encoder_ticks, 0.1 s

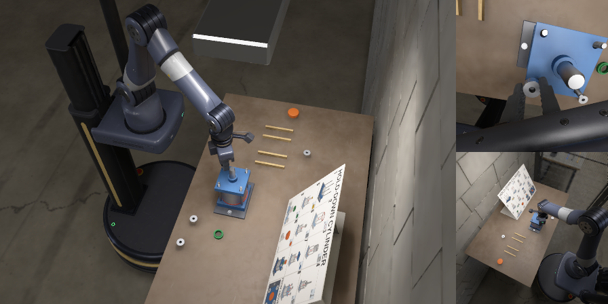R joints 27 30 92 0 58 124, 442 -192 145, 1 0 -100, 48 -87 0, 23. Torso joints 532. Base. Camera 756 -1036 1345, -21 58 -78, 96 27 -5
2353,2385,3091,2051,2712,3460,23,532,0,0,2048

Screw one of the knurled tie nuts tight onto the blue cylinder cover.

2353,2387,3090,2051,2712,3454,36,532,0,0,2048
